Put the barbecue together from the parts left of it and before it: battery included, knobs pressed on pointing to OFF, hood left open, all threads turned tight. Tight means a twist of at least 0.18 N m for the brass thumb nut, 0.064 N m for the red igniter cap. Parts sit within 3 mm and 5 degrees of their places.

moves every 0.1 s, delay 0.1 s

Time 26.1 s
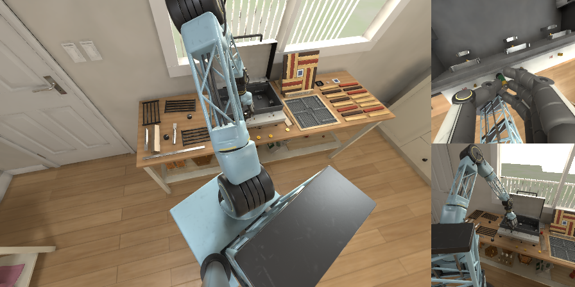C558 R547696426527596498596473489009t500487674i530508674m500519679r470508675e487539369

R499513496
hold
hold
R499512496
hold
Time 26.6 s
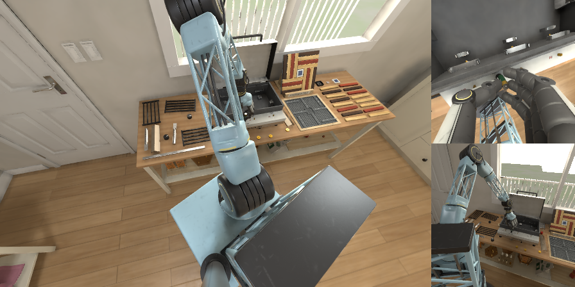C558 R547696426528596500595472488009t500487674i530508673m500519679r470508675e486539369

hold
R499511497
R500511497
R499511498
R498511498
R497511497
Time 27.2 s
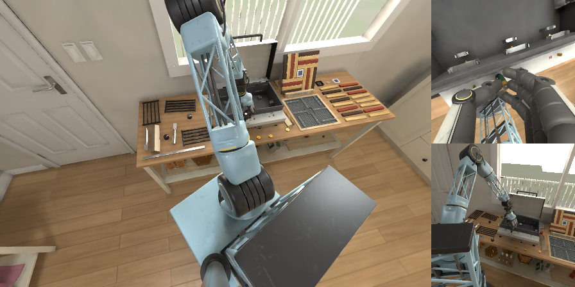C558 R547696426528596499595472488009t500487674i530508673m500519679r470508675e486539369

hold
R499511496
R500511495
R500511496
hold
hold
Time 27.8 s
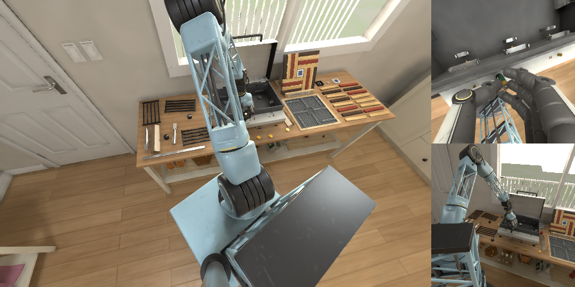C558 R547696426528596500595472488009t500487674i530508673m500519679r470508675e486539369

R500511497
hold
R499511498
R497511499
R496511498
R496511496
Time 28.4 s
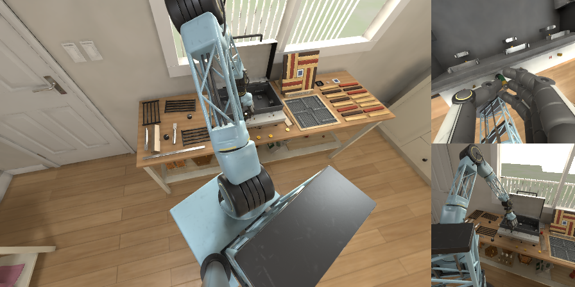C558 R547696426528596499595472488009t500487674i530508673m500519679r470508675e486539369

R499511495
R501511494
R501511495
R499511497
hold
